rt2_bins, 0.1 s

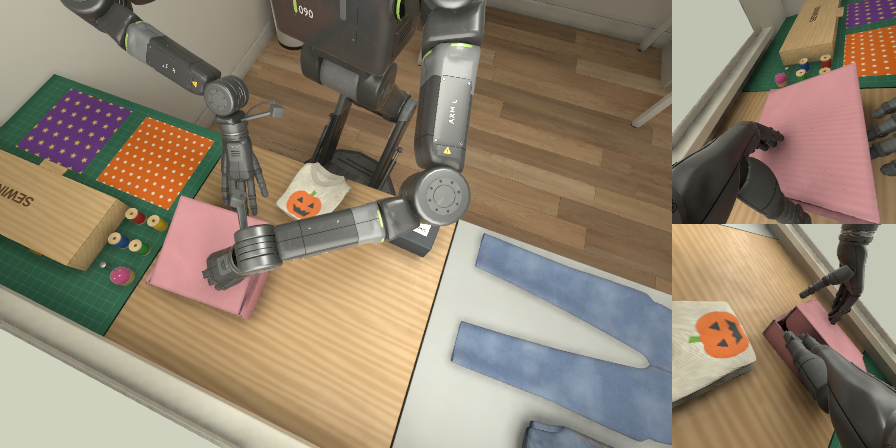R 349 -47 85, -8 -5 -100, 84 54 -10, 29, tips 55 104 74, 27 143 96, 4 153 103, -18 145 98, -40 123 85. L 539 68 109, -23 -9 -97, -74 66 12, 96, tips 15 11 123, 21 -105 125, 4 -104 125, -13 -105 122, -28 -103 103. Base. Camera 565 353 779, -30 -21 -93, -54 84 -1

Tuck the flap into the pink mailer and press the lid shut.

0 127 128 127 128 128 128 176 128 128 128 128 128 128 128 128 128 128 128 128 128 128 128 128 128 127 128 126 129 0 128 128 128 128 128 128 128 128 128 128 128 128 128 128 128 128 128 128
